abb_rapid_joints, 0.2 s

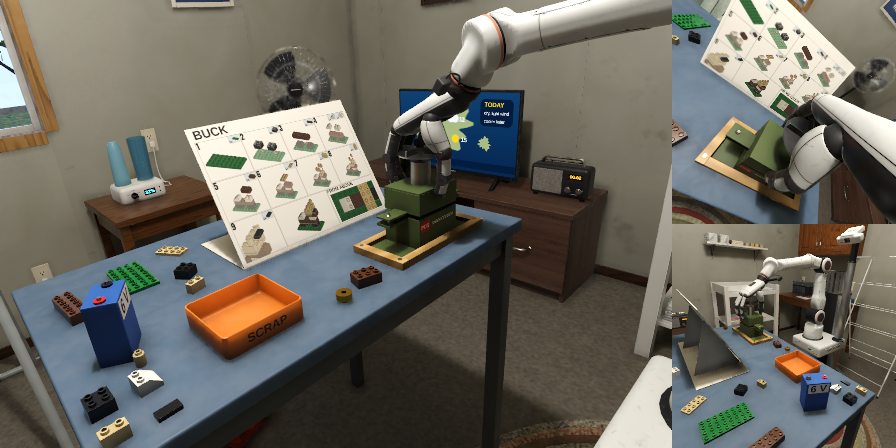R joints 3 -8 106 -11 51 -18, 598 -3 123, 1 0 -100, 100 0 1, 84, tips 21 15 177, 30 121 178, 6 121 178, -18 122 173, -39 118 155. Torso joints 251. Base. Camera 57 679 398, 71 -60 -37, -67 -74 -9
MoveAbsJ [3.3,-7.9,106.4,-10.8,51.1,-17.8], vmax, fine, tool0;
g_MoveTo 84.3;
Set_thumb [21.4,15.4,176.6];
Set_index [29.7,120.7,177.9];
Set_middle [5.5,121.4,177.8];
Set_ring [-18.1,121.6,172.6];
Set_little [-39.3,117.6,155.5];
Set_torso [251.1];
Set_base [0.0,0.0,0.0];

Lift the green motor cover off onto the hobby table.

MoveAbsJ [3.2,-8.0,103.9,-12.1,54.3,-18.3], vmax, fine, tool0;
g_MoveTo 69.6;
Set_thumb [22.4,40.9,173.8];
Set_index [29.0,104.9,177.0];
Set_middle [5.7,113.8,176.9];
Set_ring [-17.9,118.3,172.6];
Set_little [-39.3,117.5,155.4];
